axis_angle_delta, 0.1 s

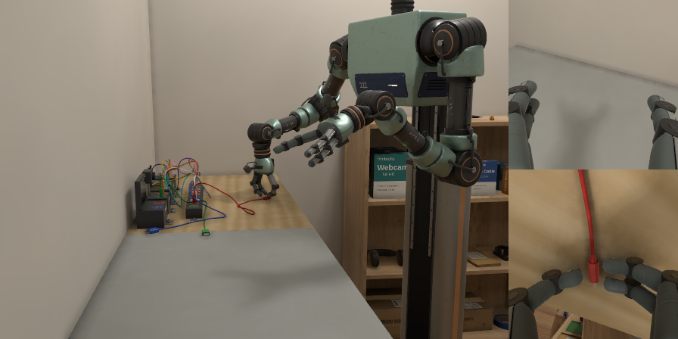R 289 -422 813, -9 -2 -100, 24 -97 -1, 21, tips 0 -20 129, 12 18 130, -12 18 130. L 532 235 1071, 91 0 -41, 0 -100 0, 126, tips 0 75 145, 12 -74 147, -12 -74 147. Base. Camera 1072 1213 1228, -40 -90 -17, -91 41 -1

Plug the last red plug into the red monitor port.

right position: 0.1 0.1 -1.0; rotation: -0.92 -0.39 0.04 0.2; gripper: 2.1; thumb: 0.0 0.0 0.0; index: 0.0 0.1 0.1; middle: 0.0 0.0 0.1
left position: 0.0 0.0 0.0; rotation: -0.99 -0.12 0.01 0.1
base: 0.0 0.0 0.0
